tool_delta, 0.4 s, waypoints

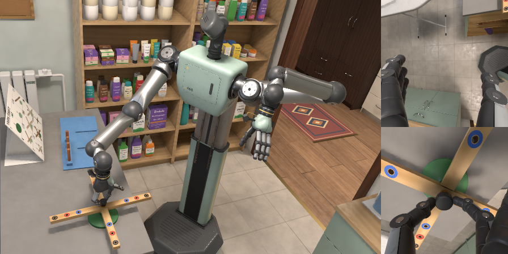R -229 1201 1106, 0 100 0, 55 0 83, 26, tips 0 -24 145, 23 102 130, 0 21 146, -23 102 130. L 356 801 1078, -21 91 -36, -30 29 91, 126, tips 0 76 145, 23 -74 147, 0 -74 147, -23 -74 147. Base. Camera 2151, 8 56 83, 99 -14 0

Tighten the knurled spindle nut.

R499500500500500533483t500521492i500489509m500470485r500490508 L500499500500500500500 B500500500
